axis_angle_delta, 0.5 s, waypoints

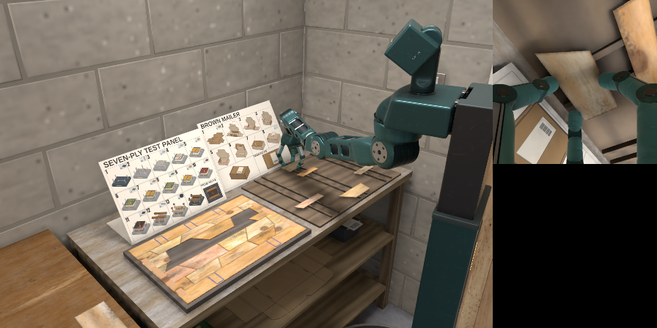R 606 -364 36, 0 1 -100, -29 96 1, 53, tips 0 -31 152, 35 20 153, -30 17 152. Base. Camera -203 1150 867, 51 -74 -44, -83 -56 -3

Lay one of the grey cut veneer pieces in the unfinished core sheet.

position: 0.0 0.0 16.5; rotation: -0.32 -0.94 0.08 0.1; gripper: 3.9; thumb: 0.0 0.3 -0.1; index: -0.9 -0.6 -0.2; middle: 0.4 -0.2 -0.1
base: 0.0 0.0 0.0
